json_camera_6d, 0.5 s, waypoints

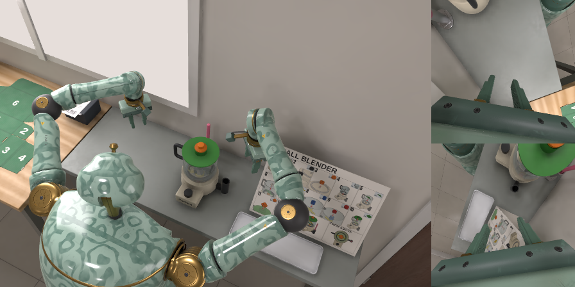R 122 62 1281, -6 61 79, -26 -77 58, 60. L -300 -80 1464, -4 62 78, -91 31 -29, 36. Base. Camera 1318, 5 -62 -78
{"right": {"position": [0.122, 0.062, 1.281], "rotation": [-0.964, 0.168, -0.205, -0.258, -0.772, 0.581], "gripper": 0.060}, "left": {"position": [-0.300, -0.080, 1.464], "rotation": [0.422, 0.718, -0.553, -0.906, 0.306, -0.294], "gripper": 0.036}, "base": [0.000, 0.000, 0.000]}

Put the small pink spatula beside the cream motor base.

{"right": {"position": [0.160, 0.082, 1.270], "rotation": [-0.964, 0.170, -0.203, -0.259, -0.767, 0.587], "gripper": 0.060}, "left": {"position": [-0.300, -0.080, 1.464], "rotation": [0.422, 0.719, -0.552, -0.906, 0.306, -0.294], "gripper": 0.036}, "base": [0.000, 0.000, 0.000]}
